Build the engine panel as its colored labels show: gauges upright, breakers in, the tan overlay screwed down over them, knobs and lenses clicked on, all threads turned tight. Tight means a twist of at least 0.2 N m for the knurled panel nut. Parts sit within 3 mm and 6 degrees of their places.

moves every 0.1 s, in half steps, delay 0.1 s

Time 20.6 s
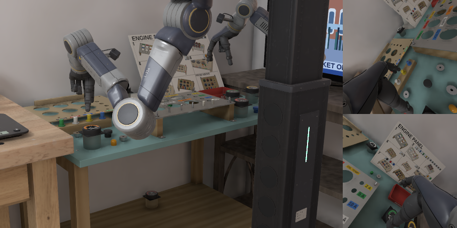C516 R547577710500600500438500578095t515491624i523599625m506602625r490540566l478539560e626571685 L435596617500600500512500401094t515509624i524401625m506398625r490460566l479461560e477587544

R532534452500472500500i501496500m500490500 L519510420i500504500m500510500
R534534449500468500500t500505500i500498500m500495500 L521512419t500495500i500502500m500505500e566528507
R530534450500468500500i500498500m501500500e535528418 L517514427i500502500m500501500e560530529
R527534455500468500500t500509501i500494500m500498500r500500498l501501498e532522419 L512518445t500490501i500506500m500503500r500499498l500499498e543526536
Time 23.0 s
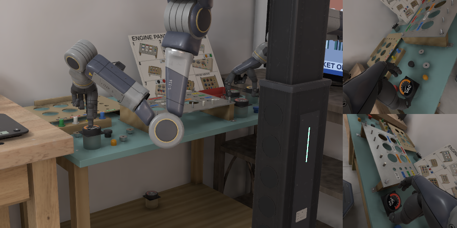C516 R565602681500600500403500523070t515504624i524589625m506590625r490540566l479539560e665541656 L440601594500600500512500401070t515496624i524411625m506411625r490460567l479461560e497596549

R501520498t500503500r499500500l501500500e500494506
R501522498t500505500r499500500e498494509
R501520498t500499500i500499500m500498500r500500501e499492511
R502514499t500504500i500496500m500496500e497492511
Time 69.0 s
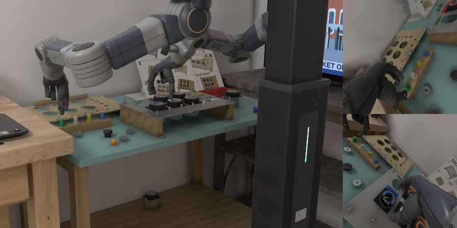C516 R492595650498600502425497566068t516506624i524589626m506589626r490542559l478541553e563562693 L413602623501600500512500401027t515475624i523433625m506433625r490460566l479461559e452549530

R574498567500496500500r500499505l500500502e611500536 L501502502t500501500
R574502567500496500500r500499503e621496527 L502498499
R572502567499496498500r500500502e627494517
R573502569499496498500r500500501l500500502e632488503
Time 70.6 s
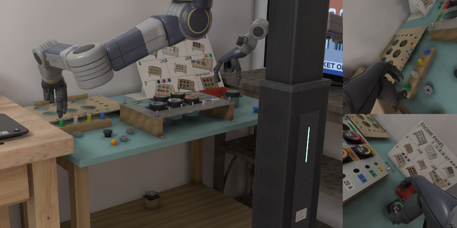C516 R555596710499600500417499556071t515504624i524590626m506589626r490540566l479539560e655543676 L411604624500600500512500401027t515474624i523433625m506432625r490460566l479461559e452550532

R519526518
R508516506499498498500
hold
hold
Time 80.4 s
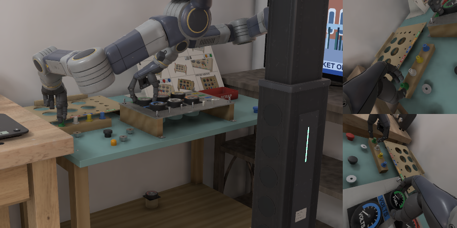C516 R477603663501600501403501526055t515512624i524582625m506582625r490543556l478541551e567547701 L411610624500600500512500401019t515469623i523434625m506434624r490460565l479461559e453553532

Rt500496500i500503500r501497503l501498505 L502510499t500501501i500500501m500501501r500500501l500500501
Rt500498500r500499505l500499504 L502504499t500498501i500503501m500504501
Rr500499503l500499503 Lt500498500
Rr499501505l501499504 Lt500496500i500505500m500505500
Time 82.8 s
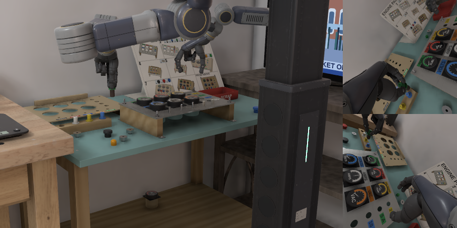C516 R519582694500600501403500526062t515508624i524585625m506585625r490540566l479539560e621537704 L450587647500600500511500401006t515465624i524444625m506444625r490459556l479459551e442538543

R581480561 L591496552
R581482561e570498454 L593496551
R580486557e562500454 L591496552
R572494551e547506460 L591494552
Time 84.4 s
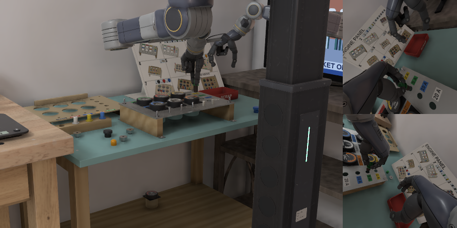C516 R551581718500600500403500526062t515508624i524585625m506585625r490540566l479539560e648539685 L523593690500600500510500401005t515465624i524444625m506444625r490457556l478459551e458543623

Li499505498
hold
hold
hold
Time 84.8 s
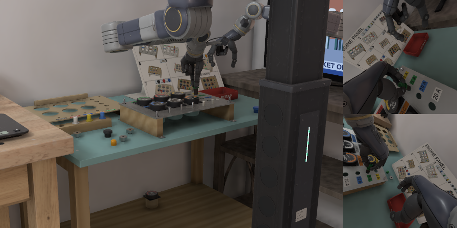C516 R551581718500600500403500526062t515508624i524585625m506585625r490540566l479539560e648539685 L523595690500600500510500401006t515465624i524444625m506444625r490457556l478459551e458544622

hold
R496498495
L499500496
hold
L499498496
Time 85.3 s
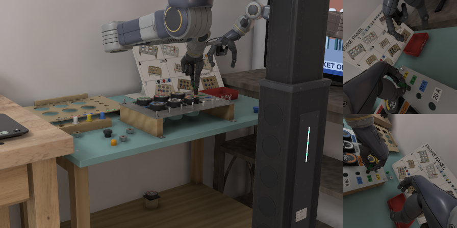C516 R551581718500600500403500526062t515508624i524585625m506585625r490540566l479539560e648539685 L523595690500600500510500401006t515465624i524444625m506444625r490457556l478459551e458544622

hold
hold
L499498496502504501500
L501500496504506505500
L501504496504504505500
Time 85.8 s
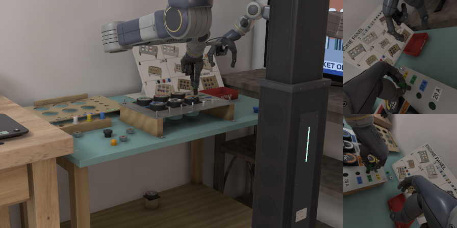C516 R551581718500600500403500526062t515508624i524585625m506585625r490540566l479539560e648539685 L523595690499600501509501400006t515465624i524444625m506444625r490457556l478459551e458544622

L501508496502502501500e500500500
L499510498e498498499
L498508499
L499508498
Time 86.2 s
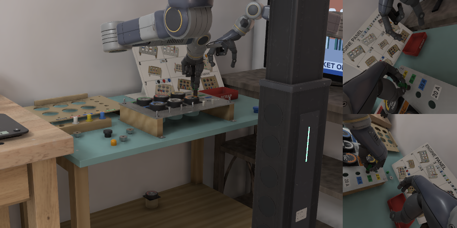C516 R551581718500600500403500526062t515508624i524585625m506585625r490540566l479539560e648539685 L523596690497600503507503400006t515465624i524444625m506444625r490457556l478459551e457544622

L499510496
L499510496
L499510498
L499510498
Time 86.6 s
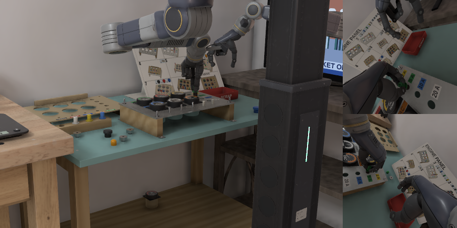C516 R551581718500600500403500526062t515508624i524585625m506585625r490540566l479539560e648539685 L523599690497600503507503400006t515465624i524444625m506444625r490457556l478459551e458545622

L501510496
L501510496
L499508498
L499508498
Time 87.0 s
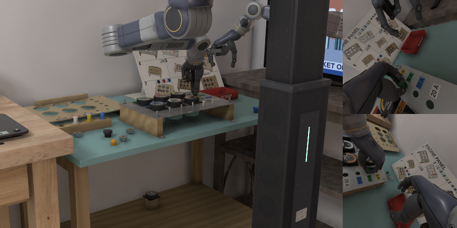C516 R551581718500600500403500526062t515508624i524585625m506585625r490540566l479539560e648539685 L523601690497600503507503400006t515465624i524444625m506444625r490457556l478459551e458547621

L499510498
hold
hold
hold
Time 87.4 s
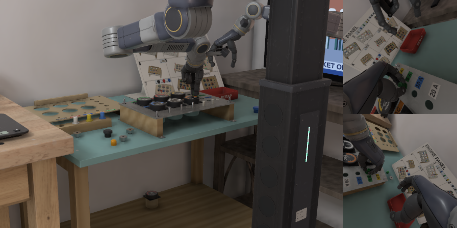C516 R551581718500600500403500526062t515508624i524585625m506585625r490540566l479539560e648539685 L523603690497600503507503400006t515465624i524444625m506444625r490457556l478459551e458548621

Lt500494498i499502499m500503498
Lt500499500i500501500m500501500
Lt500501500i500499500m500499500
Lt500503500i500498500m500497500
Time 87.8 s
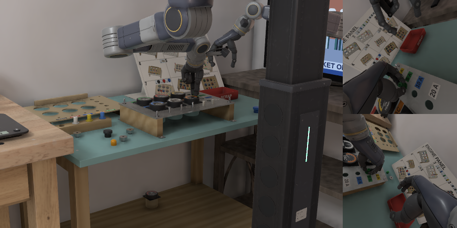C516 R551581718500600500403500526062t515508624i524585625m506585625r490540566l479539560e648539685 L523603690497600503507503400007t515466625i524443625m506444625r490457556l478459551e458548621

Lt500504500i500496500m500496500
Lt500505500i500494500m500492500r500501502l500501501
Lt500503500i500494500m500494500r500502504l500501503
Lr500503505l500502506
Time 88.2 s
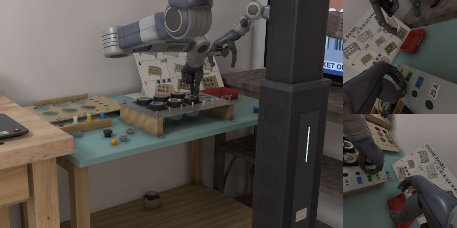C516 R551581718500600500403500526062t515508624i524585625m506585625r490540566l479539560e648539685 L523603690497600503507503400017t515470625i524438625m506438625r490458557l478459551e458548621

Lr500501506l501501505
Ll501500502
Lr500500504l501500502
Ll500500502
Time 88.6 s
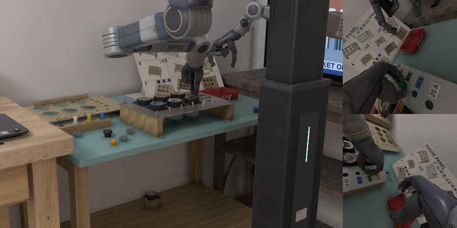C516 R551581718500600500403500526062t515508624i524585625m506585625r490540566l479539560e648539685 L523603690497600503507503400020t515471624i524435625m506435625r490459563l479460556e458548621

L499492496r500500502
L499478496l500500502
L495464495t500503500i500497500m500497500r500500501
L487458489e484474494
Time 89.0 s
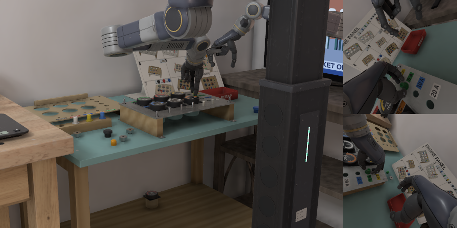C516 R551581718500600500403500526062t515508624i524585625m506585625r490540566l479539560e648539685 L523600690497600503507503400021t515471624i524435625m506435625r490459565l478461559e458547621

L468460480500502500500e471472477
L440470465e452482447
L421482453499502498500e443490422
L411492448498504499500e444492408
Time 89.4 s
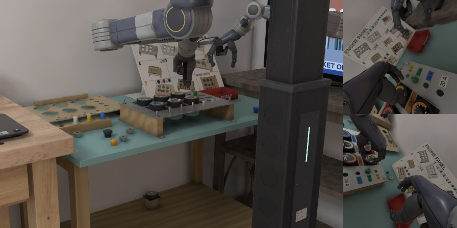C516 R551581718500600500403500526062t515508624i524585625m506585625r490540566l479539560e648539685 L513593684498600503506503400026t515474625i524433625m506432625r490460566l479461559e451542615

L409498446e450490400
L409502446500504500500e458490391
L409502446500504500500e467488389
L407502447499504498500e477484386
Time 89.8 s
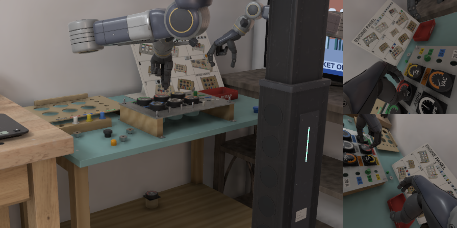C516 R551581718500600500403500526062t515508624i524585625m506585625r490540566l479539560e648539685 L493592673498600502503502400026t515474625i524433625m506432625r490460566l479461559e439540592

L407502447498504499500e487482392
L409502446498504501500e494476396
L409502446500504500500e504476401
L407502447499504498500e510476408
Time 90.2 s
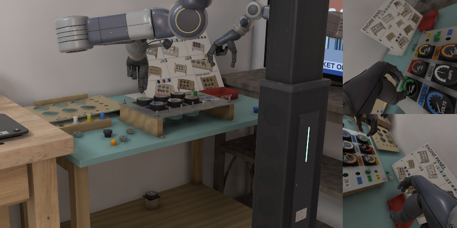C516 R551581718500600500403500526062t515508624i524585625m506585625r490540566l479539560e648539685 L472593661499600501500501400026t515474625i524433625m506432625r490460566l479461559e436536567

L407502447498504499500
L409502446498504501500
L409504446500504500500
L409508446500504500500e522512450
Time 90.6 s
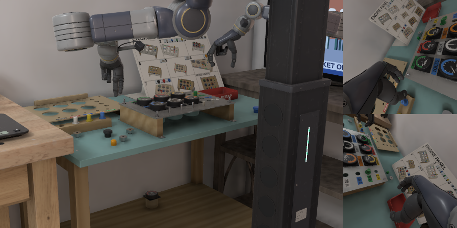C516 R551581718500600500403500526062t515508624i524585625m506585625r490540566l479539560e648539685 L454594651500600501498501400026t515474625i524433625m506432625r490460566l479461559e439532548

L416518451498504501500e519518462
L429530459e515526477
L448538469500502500500e510528491
L472540481500502500500
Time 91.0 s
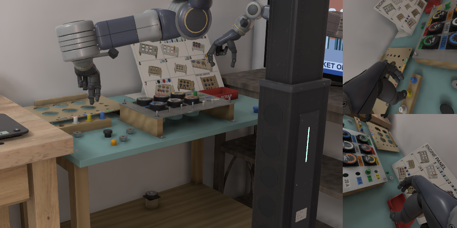C516 R551581718500600500403500526062t515508624i524585625m506585625r490540566l479539560e648539686 L434599640500600500496500400026t515474625i524433625m506432625r490460566l479461559e444536539

L490530492
hold
L502502499
hold
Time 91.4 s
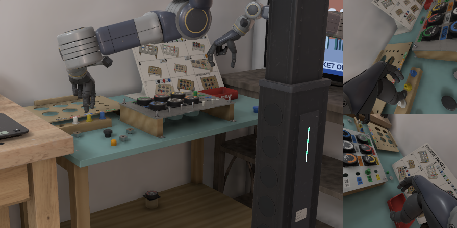C516 R551581718500600500403500526062t515508624i524585625m506585625r490540566l479539560e648539686 L431604638500600500495500400026t515474625i524433625m506432625r490460566l479461559e445541538

hold
L501498498
hold
hold
L502498499
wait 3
L502508499t500497500i500501500m500501500
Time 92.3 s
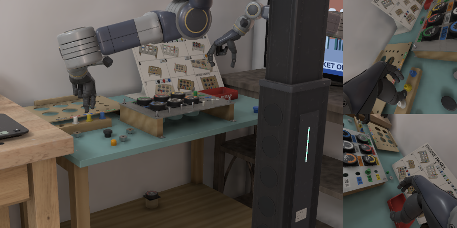C516 R551581718500600500403500526062t515508624i524585625m506585625r490540566l479539560e648539686 L431604639500600500495500400026t515474625i524433625m506432625r490460566l479461559e445541538

L504518499t501492498i500503499m500503499r500500499l500500499
L504524499t500497500i500501500m500501500r499500500l500501500
L502526499t501493498i499503499m500503499r500500499l500500499
L500522500t501490497i499505499m500505498r500500497l501500497
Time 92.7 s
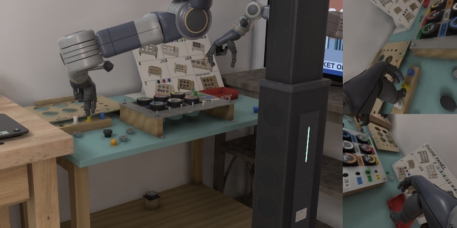C516 R551581718500600500403500526062t515508624i524585625m506585625r490540566l479539560e648539686 L431608639500600500495500400019t515469624i524434625m506434625r490460566l478461559e445543538

L499516498t500501500i500499500m500501500r500500501l501500500
L501510498t500499500i500500501m500501500r499500500
L502506499t500496499i500502500m500502500r500499498l500499499
Lt501490497i500506498m500505498r500500497l501500497
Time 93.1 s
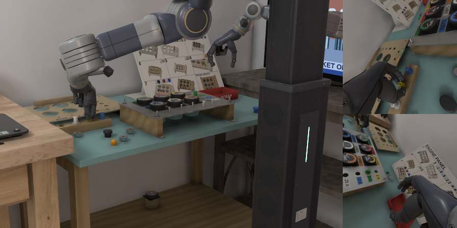C516 R551581718500600500403500526062t515508624i524585625m506585625r490540566l479539560e648539686 L431612639500600500495500400014t516465623i523436625m506437624r490460565l479461559e446545539

Lt501490497i500506498m500505498r500500497l501500497
Lm500504499r500500497l501500498
Lt500495499i499502500m500502500l500500498
Lt500496499m500501500r500500497l500500498
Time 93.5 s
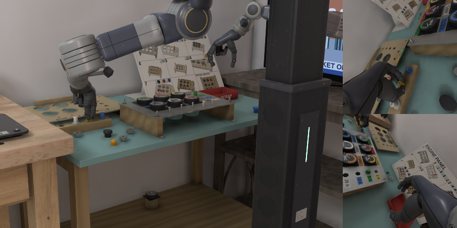C516 R551581718500600500403500526062t515508624i524585625m506585625r490540566l479539560e648539686 L431612639500600500495500400007t516462622i524439624m506440623r490460561l479460555e446546539

Lt500494498m500502499r500499497l500500498
L502496499t501491497i500503499m500503499l500499498
L502484499r500499498l500499498e494484502
L502466499t500493498i500504499r500499498
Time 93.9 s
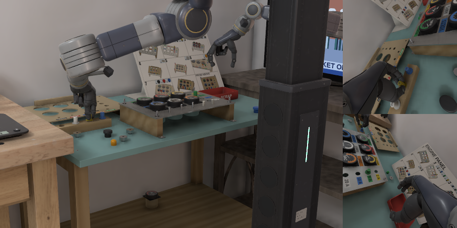C516 R551581718500600500403500526062t515508624i524585625m506585625r490540566l479539560e648539686 L431611639500600500495500400007t516461622i523439624m506440624r490459558l479460552e446545539

L504448499t500496499i499503499m500503499l500499499
L508434500r500499499
L522424506r499499499l500499499e492454500
L544424515e489446505
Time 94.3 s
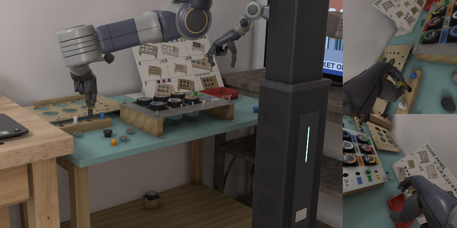C516 R551581718500600500403500526062t515508624i524585625m506585625r490540566l479539560e648539686 L432601639500600500495500400007t516462623i523439624m506440624r490458556l478459551e445539538

L569440525
L586460532
L594478534e482472540
L597488536t501494498r500499500e477472552
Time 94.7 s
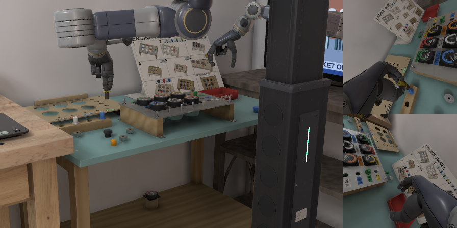C516 R551581718500600500403500526062t515508624i524585625m506585625r490540566l479539560e648539686 L446588644500600500495500400007t516462623i523439624m506440624r489457556l478458551e442529541

L598492539
L597494542
L594494547
L590494550e484504602
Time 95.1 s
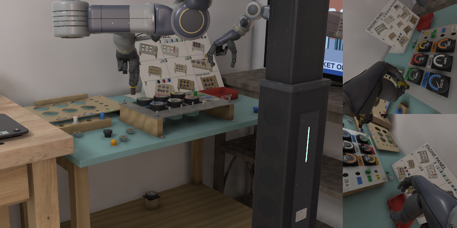C516 R551581718500600500403500526062t515508624i524585625m506585625r490540566l479539560e648539686 L470586654500600500494500400007t516462623i523439624m506440624r490457556l478458551e437525554

L588496555e491502612
L583496560
L580494565
L579494568e522508616
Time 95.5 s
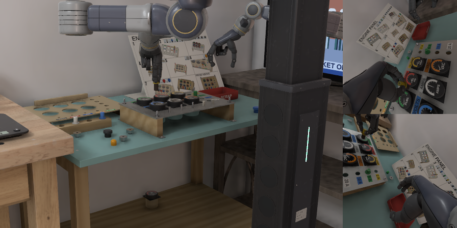C516 R551581718500600500403500526062t515508624i524585625m506585625r490540566l479539560e648540686 L489585668500600500495500400007t516462623i523439624m506440624r490457556l478458551e435526578

L575494571e531504612
L572496572e539504605
L570502574e548506601
L568508573e552510590
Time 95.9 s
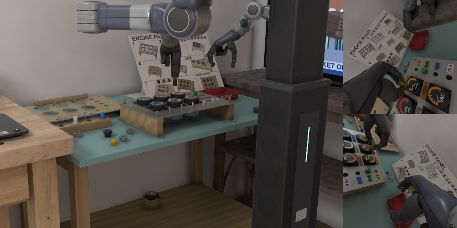C516 R551581718500600500403500526062t515508624i524585625m506585625r490540566l479539560e648539685 L506585684500600500495500400007t516462623i523439624m506440624r490457556l478458551e442528604

L558522559e549514572
L543536544t500492498i500504500m500504499
L523540525t501491497i500505499
L508534508t501490497m499505498
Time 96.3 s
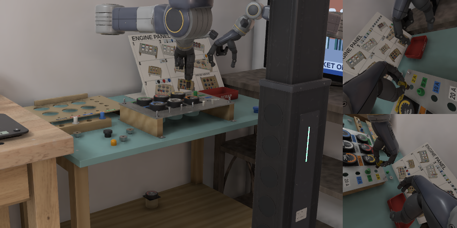C516 R551581718500600500403500526062t515508624i524585625m506585625r490540566l479539560e648539685 L517591697500600500495500400007t516461623i523439625m506440624r490457556l478458551e453531620

L499518498t500492497
L499504496t500494498i499504499m500504498
Lm500503499
hold
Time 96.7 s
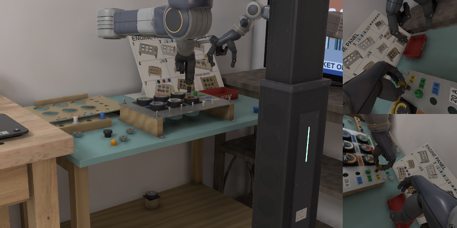C516 R551581718500600500403500526062t515508624i524585625m506585625r490540566l479539560e648539686 L518595698500600500495500400006t516461623i524439625m506441624r490457556l478458551e455534622

L499500496502500499500
L498500492508496498500
L497502488511494495500
L497504490507496496500
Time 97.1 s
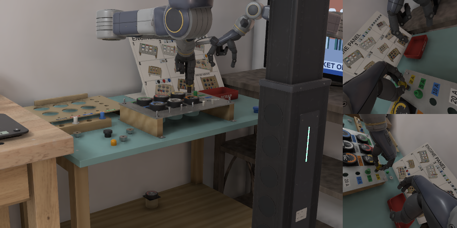C516 R551581718500600500403500526062t515508624i524585625m506585625r490540566l479539560e648539685 L518595697501600504497504400006t516461623i523439625m506441624r490457556l478458551e454535621

L498506494
L499510498e500500500
L499510498
L501508498
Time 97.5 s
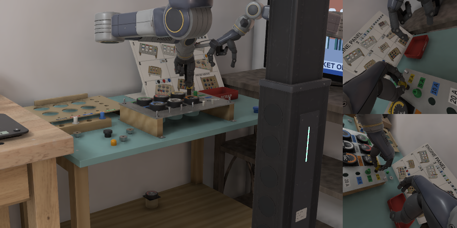C516 R551581718500600500403500526062t515508624i524585625m506585625r490540566l479539560e648539685 L517597697503600506498506400006t516461623i523439625m506441624r490457556l478458551e453537619

L501510496
L499510496
L499510498
L499508498
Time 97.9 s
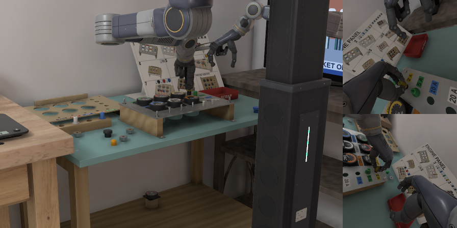C516 R551581718500600500403500526062t515508624i524585625m506585625r490540566l479539560e648539685 L517599697503600506498506400006t516461623i523439625m506441624r490457556l478458551e453538619

L499508498
L499510498
L499510496
L499510496
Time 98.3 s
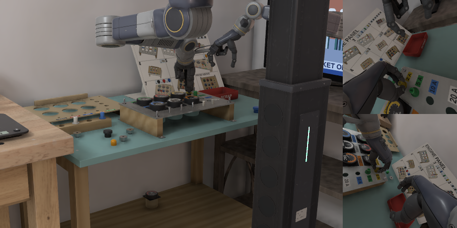C516 R551581718500600500403500526062t515508624i524585625m506585625r490540566l479539560e648539685 L517602697503600506498506400006t516461623i523439625m506441624r490457556l478458551e453540619

L499508498
L501504498
hold
hold
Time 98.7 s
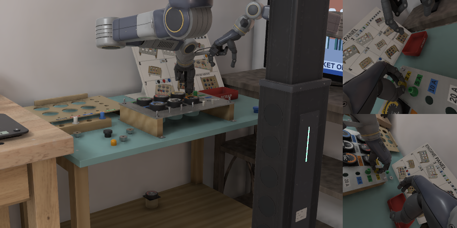C516 R551581718500600500403500526062t515508624i524585625m506585625r490540566l479539560e648539685 L517603697503600506498506400006t516461623i523440625m506441624r490457556l478458551e454541619

hold
hold
L499500496
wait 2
L499502498t500495499i499503499
Lt500498500i500501500m500501500
Lt500501500i500499500m500499500
Lt500502500i500498500m500497500
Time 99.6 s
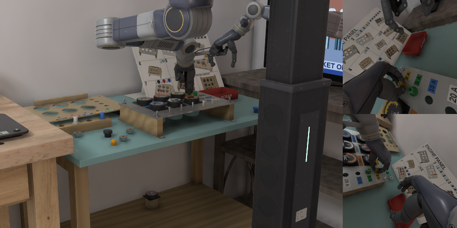C516 R551581718500600500403500526062t515508624i524585625m506585625r490540566l479539560e648539685 L517603697503600506498506400007t516462623i523439625m506441624r490457556l478458551e454541619

Lt500503500i500497500m500497500
hold
hold
R499498496 Li500501500
Li500501500m500498501
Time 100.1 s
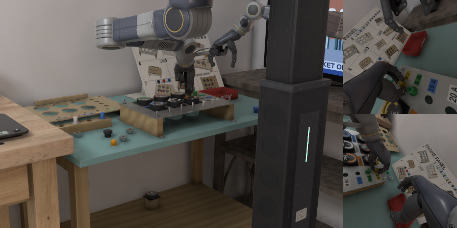C516 R551581718500600500403500526062t515508624i524585625m506585625r490540566l479539560e648539685 L517604697503600506498506400013t516465623i523436625m506438624r490457556l478458551e454541619

hold
L499496496
L499482496
L499466496t500504500i500497500m500496500e497476503
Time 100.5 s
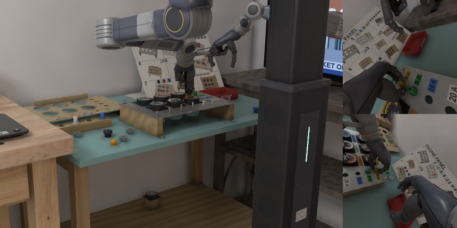C516 R551581718500600500403500526062t515508624i524585625m506585625r490540566l479539560e648539686 L517603696503600506498506400013t516465623i523437625m506437625r490457556l478458551e454541619

L492454494t500507501i500496500r500500503l500501501e488468495
L480446487500502500500t500507501i500496500r500502506l501502505e481464484
L459454470500506500500t500505500m500498500r501504505l501501504e466468460
L436468455498508501500t500503500r500502505l501501506e453472434
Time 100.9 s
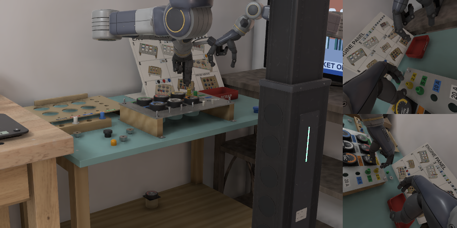C516 R551581718500600500403500526062t515508624i524585625m506585625r490540566l479539560e648539686 L515594695503600506497506400022t516471624i523433625m506433625r490457559l478459552e451535617

L421482445498510501500r500499503e449480414
L415494440498512501500r500499503l500501504e453484403
L413502439498512501500t500501500r500500502l500500502e463482402
L413506441498514501500l500500501e471484400
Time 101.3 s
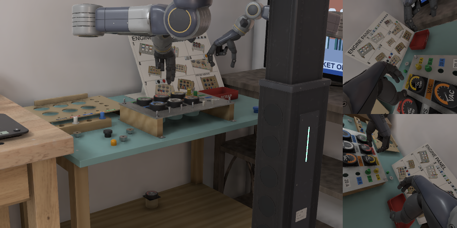C516 R550581718500600500403500526062t515508624i524585625m506585625r490540566l479539560e648539686 L499590684502600505490505401026t515473624i523433625m506432625r490459564l479461558e440530599

L413506441498514501500r500501501e479484402
L413506439499514502500e487486406
L413508439499514502500e494494410
L413508441497514503500
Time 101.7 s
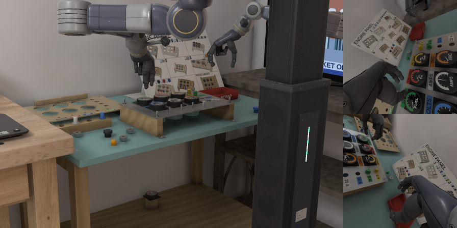C516 R551581718500600500403500526062t515508624i524585625m506585625r490540566l479539560e648540686 L477592670502600503478503402027t515474624i523433625m506432625r490460566l478461559e435526576

L413506441497514503500
L415506440498514501500
L416512442498514501500e514528436
L416518444499514502500e515526448
